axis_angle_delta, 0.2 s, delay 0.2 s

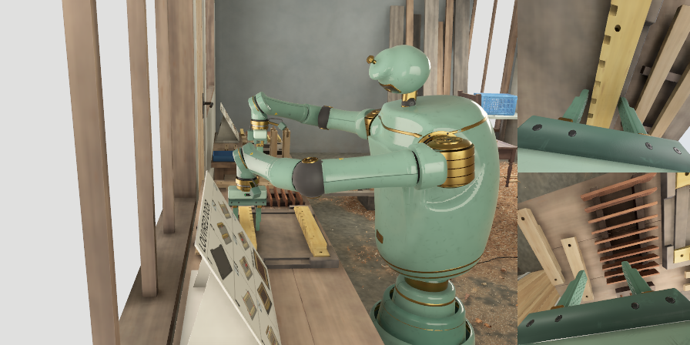R 491 -432 141, -1 0 -100, 1 100 -1, 64. L 550 -47 33, 0 0 -100, 100 1 0, 54. Base. Camera 598 1220 553, -6 -96 -27, -100 6 2

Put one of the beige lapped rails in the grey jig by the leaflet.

right position: -1.3 -5.5 -0.6; rotation: -0.09 0.01 1.00 0.4; gripper: 5.4
left position: -0.4 0.9 2.9; gripper: 5.6
